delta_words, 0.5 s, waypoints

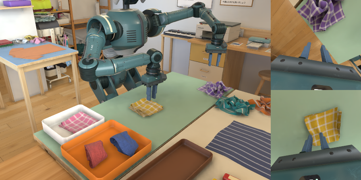R 74 513 1011, -5 100 -3, -74 -6 -67, 25. L 467 446 1314, -1 100 0, -100 -1 7, 35. Base. Camera 565, 0 42 91, 100 1 0

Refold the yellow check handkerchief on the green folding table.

R left 13 up 24 near 44 tipaway 8 tipright 7 open 11 L right 0 B500500500
